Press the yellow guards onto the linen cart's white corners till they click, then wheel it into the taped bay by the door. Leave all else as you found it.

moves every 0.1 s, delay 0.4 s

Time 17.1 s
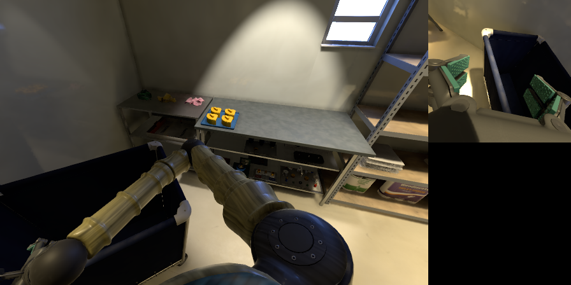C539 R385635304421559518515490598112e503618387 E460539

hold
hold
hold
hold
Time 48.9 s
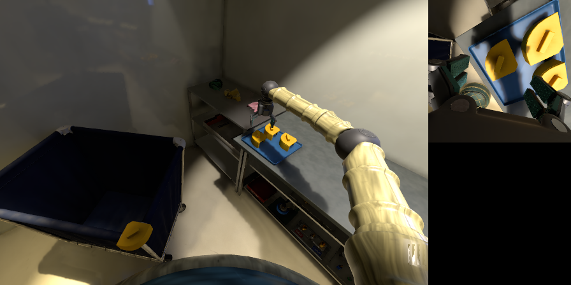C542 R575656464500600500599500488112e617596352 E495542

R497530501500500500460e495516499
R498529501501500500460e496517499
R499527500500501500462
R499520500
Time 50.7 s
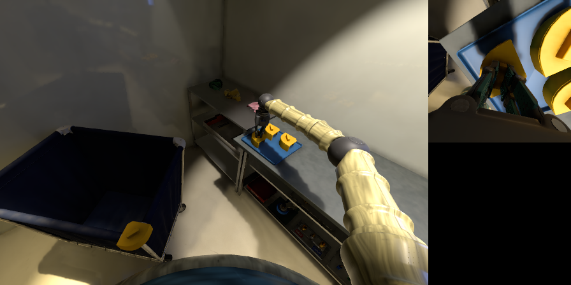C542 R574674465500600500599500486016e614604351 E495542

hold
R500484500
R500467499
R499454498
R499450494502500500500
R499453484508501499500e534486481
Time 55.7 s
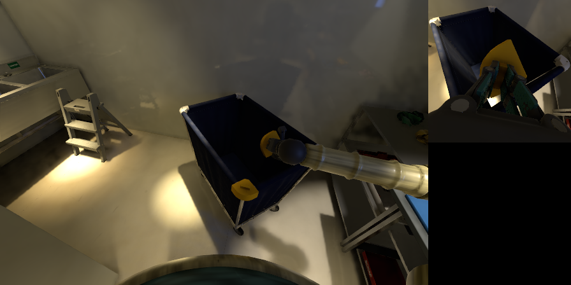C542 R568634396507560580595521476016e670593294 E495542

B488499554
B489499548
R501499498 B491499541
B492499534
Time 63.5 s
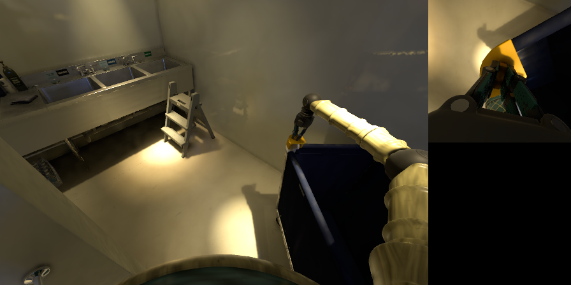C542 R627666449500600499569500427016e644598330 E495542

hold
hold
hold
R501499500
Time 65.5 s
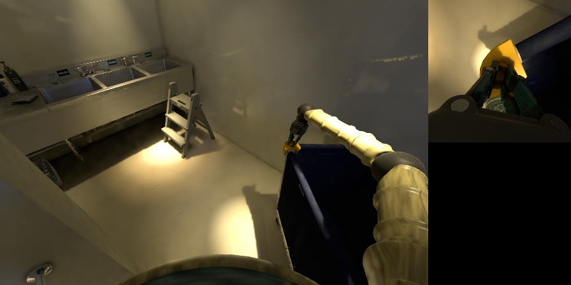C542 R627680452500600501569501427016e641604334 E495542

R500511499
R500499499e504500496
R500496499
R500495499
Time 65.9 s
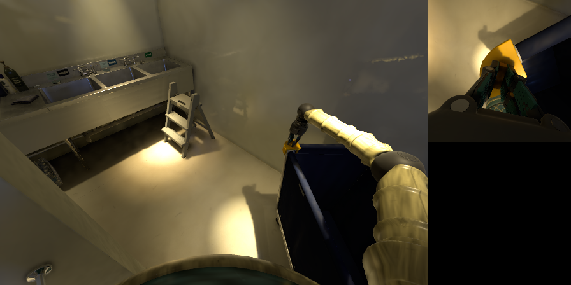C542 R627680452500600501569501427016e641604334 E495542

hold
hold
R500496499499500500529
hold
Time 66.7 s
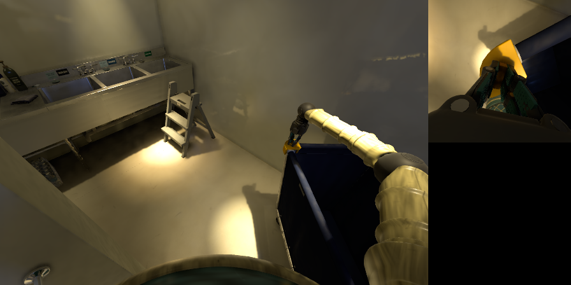C542 R626680450500600501568501427016e641604331 E495542

R497470498501499499510
R488463491508498497500
R478463483515496495524
R471468477519494494500e536491461
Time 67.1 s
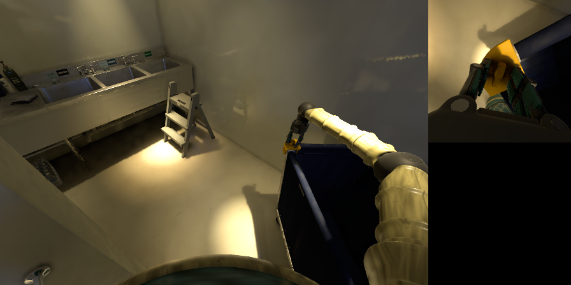C542 R626678450500600500568500427045e641603332 E495542

R466473474521493493500e533494460
R462477471522492493515e529495462
R458478466521491493500
R456479462519490493518
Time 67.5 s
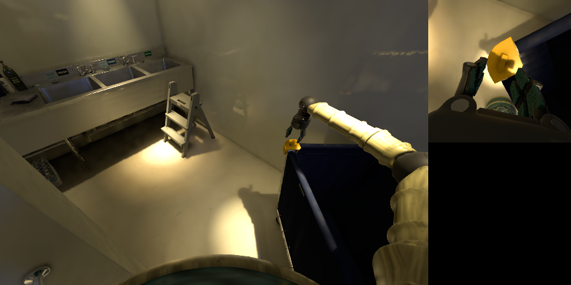C542 R622664447505599512571505430068e650597324 E495542

R456482460516490494500
R457483459514490494513
R459483458513490494500e509501483
R461481457512491495505
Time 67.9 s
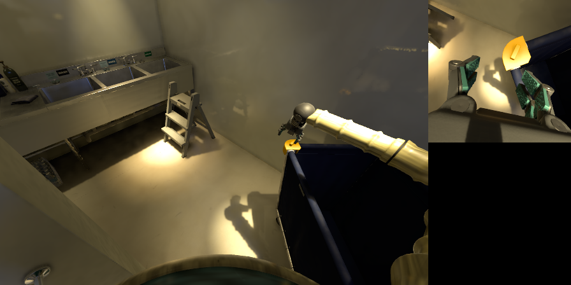C542 R605653434512589544580517443084e663594307 E495542

R462480456512491495500
R465481459512492495500
R472484467509493495500
R480488477506495496500
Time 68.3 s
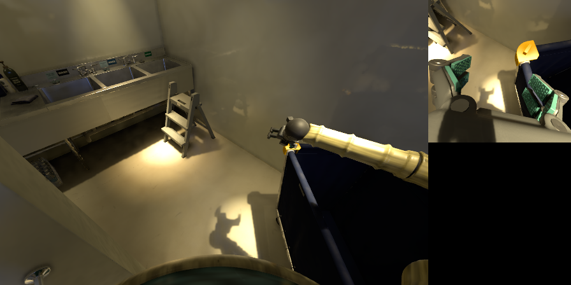C542 R584644414512573567590520462110e669593297 E495542

R491495489503498499500
hold
R500501500500500500500
R499500500
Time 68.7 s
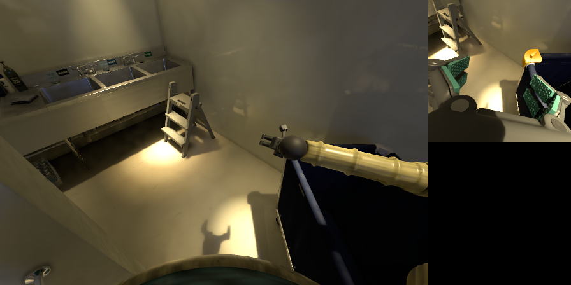C542 R570636398509561579595518476112e670592294 E495542

hold
hold
B496500500
B489500500
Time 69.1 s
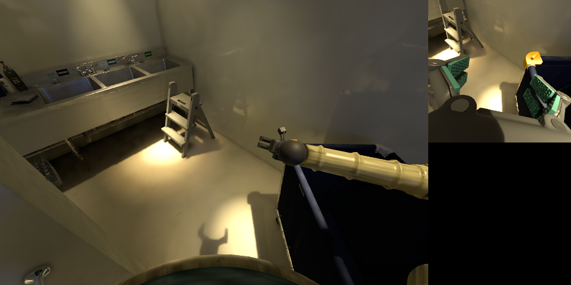C542 R569635396508559580596518477112e670592294 E495542

B483500500
B478500501
R499499499 B472500501
B466500501
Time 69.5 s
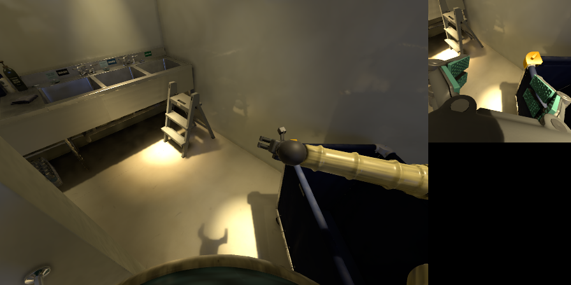C542 R569635396508559580596518477112e670592293 E495542

B461500501
B456500501
B451500500
B447500500
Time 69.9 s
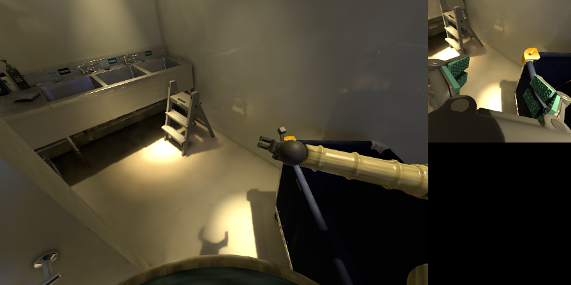C542 R569635396508559580596518477112e671592293 E495542

B443500500
B439500501
B436500501
B433500500
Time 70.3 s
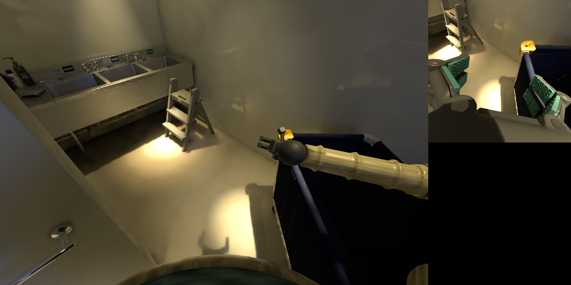C542 R569635396508559580596518477112e670592294 E495542

B432500500
B430500500
B428500500
B428500500
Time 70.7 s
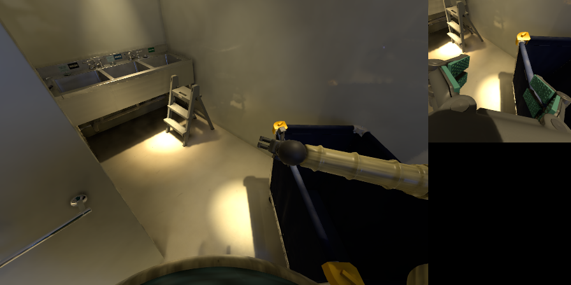C542 R569635396508559580596518477112e670592294 E495542

B427500501
B429500501
B429500500
B431500500
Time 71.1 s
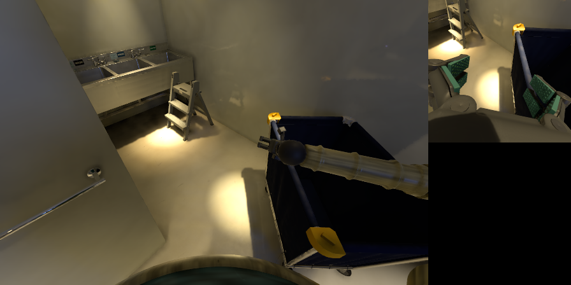C542 R569635396508559580596518477112e671592290 E495542

B433500500
B436500500
B438500500
B441500501
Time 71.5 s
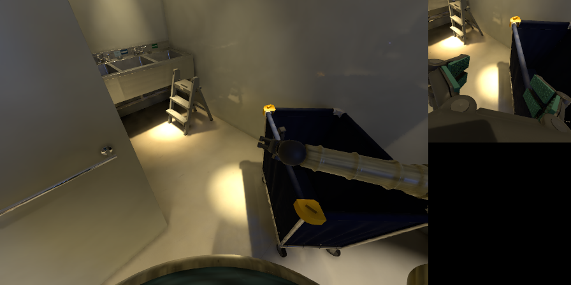C542 R569635396508559580596518477112e670592294 E495542

B446500500
B450500500
B454500500
B460500500
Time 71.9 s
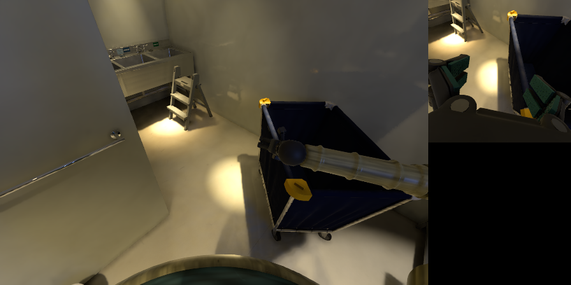C542 R569635396508559580596518477112e671592294 E495542

B465500500
B470500500
B476500500
B482500500
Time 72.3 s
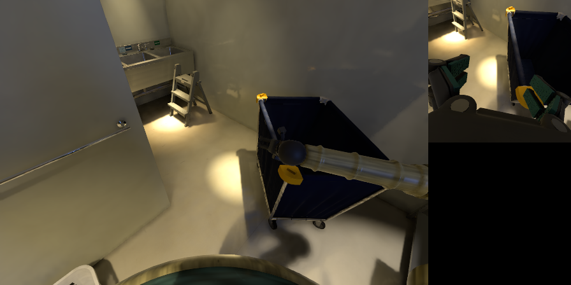C542 R569635396508559580596518477112e670592294 E495542

B488500500
B494500500
hold
hold
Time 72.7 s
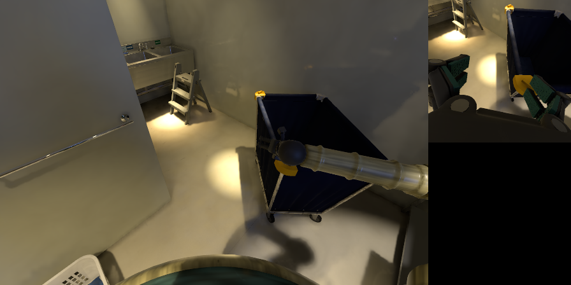C542 R569635396508559580596518477112e670592294 E495542

hold
hold
hold
hold
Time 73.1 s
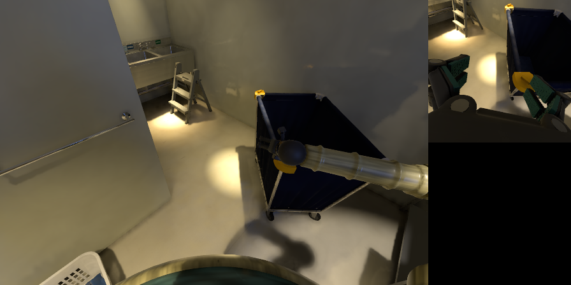C542 R569635396508559580596518477112e670592294 E495542

hold
B501500498
B504500493
B508500485
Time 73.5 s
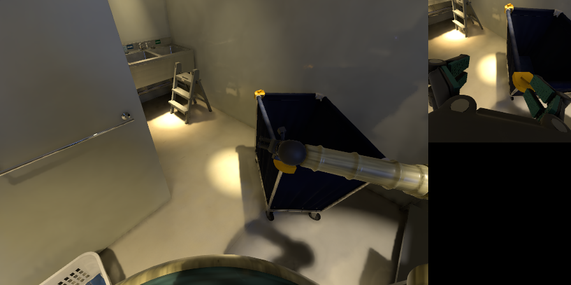C542 R569635396508559580596518477112e670592294 E495542

B512500478
R501500500 B517500471
B521499463
B524499456
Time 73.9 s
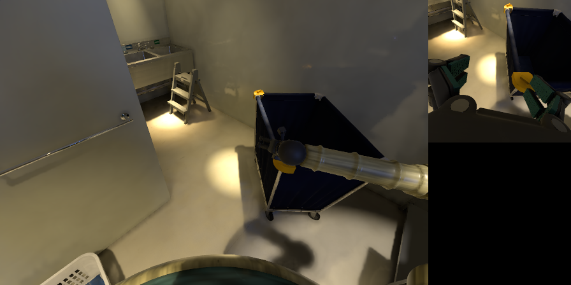C542 R569635396508559580596518477112e670592294 E495542

B527499453
R500500500 B531498446
B534498440
R501500500 B537498437
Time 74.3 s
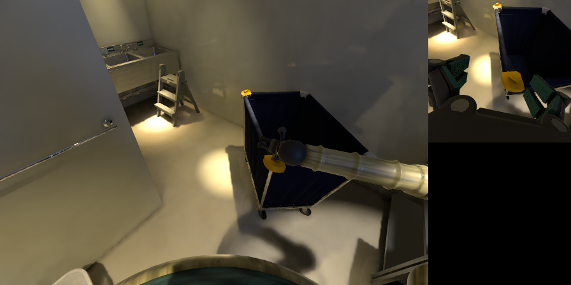C542 R569635396508559580596518477112e672592292 E495542

B539498433
R500500499 B542497427
R500500499 B543497423
B544497423
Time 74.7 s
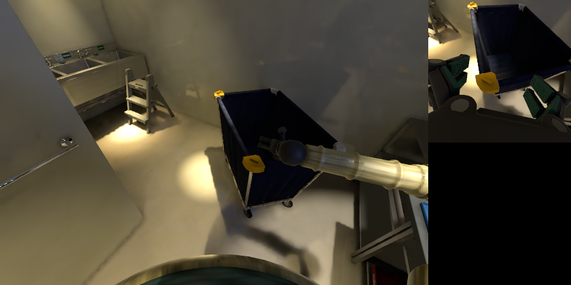C542 R570635396508559580596518477112e671592294 E495542

B545496422
B547496418
B547496419
B547496419
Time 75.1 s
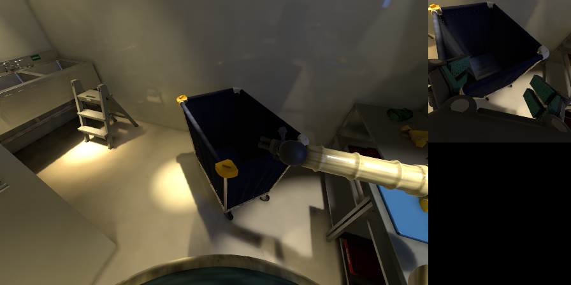C542 R570635396508559580596518477112e671592293 E495542

B546496421
R500499499 B546496422
B544496424
B543496426
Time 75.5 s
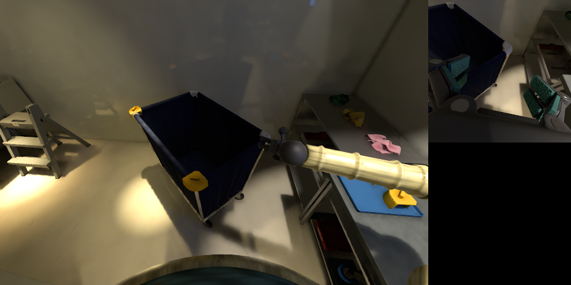C542 R570635396508559580596518477112e671592293 E495542

B541497431
B538497435
B536497436
R499499499 B533497443
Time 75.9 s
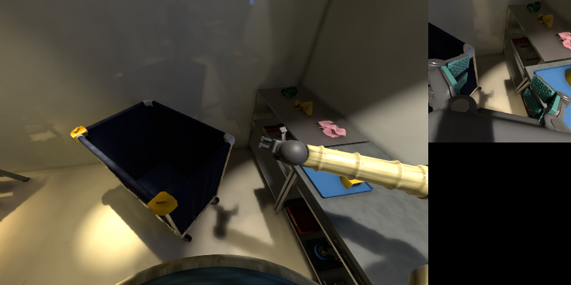C542 R570635396508559580596518477112e671592293 E495542

B530498449
B527498455
R498499500 B524498460
B519499468
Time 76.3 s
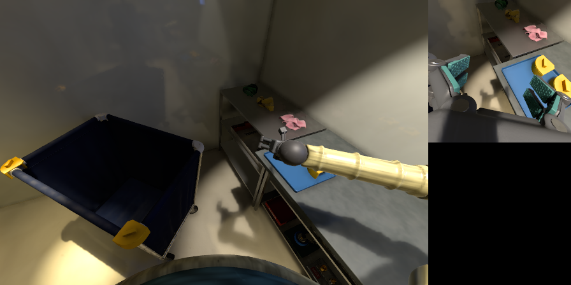C542 R570635396508559580596518477112e672592291 E495542

B516499474
B512499480
R498500500 B507499487
B503499492
